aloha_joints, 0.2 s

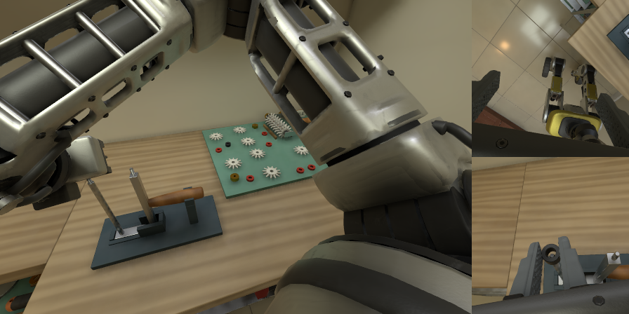R joints 125 13 -109 118 -109 92 122, 449 -55 1069, 74 -26 -62, -33 -94 0, 20. L joints -21 147 56 75 140 -115 36, 365 233 1301, 0 0 -100, 0 -100 0, 110. Torso joints 382. Base. Head -46 37. Camera 101 -62 1270, 56 -57 -60, -72 -70 0
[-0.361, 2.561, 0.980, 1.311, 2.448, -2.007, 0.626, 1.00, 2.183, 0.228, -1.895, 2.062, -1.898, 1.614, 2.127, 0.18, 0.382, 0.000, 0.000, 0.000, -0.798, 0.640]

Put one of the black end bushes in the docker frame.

[-0.361, 2.561, 0.980, 1.311, 2.448, -2.007, 0.626, 1.00, 2.156, 0.217, -1.918, 2.073, -1.931, 1.610, 2.160, 0.11, 0.382, 0.000, 0.000, 0.000, -0.797, 0.639]
